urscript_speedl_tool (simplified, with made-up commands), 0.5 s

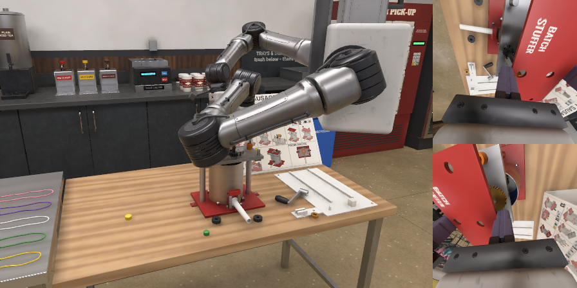R 19 320 1207, 7 98 -21, -33 22 92, 0. L 82 322 1072, -8 97 22, -33 -23 91, 0. Base. Camera 631, 0 33 95, 100 -1 0

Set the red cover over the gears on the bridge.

right: speedl(in_tool([0.000, 0.000, 0.000, 0.00, 0.00, 0.00]), a=5)
right: rq_move(255)
left: speedl(in_tool([0.000, 0.000, 0.000, 0.00, 0.00, 0.00]), a=5)
left: rq_move(255)
set_base([0.000, 0.000, 0.022])
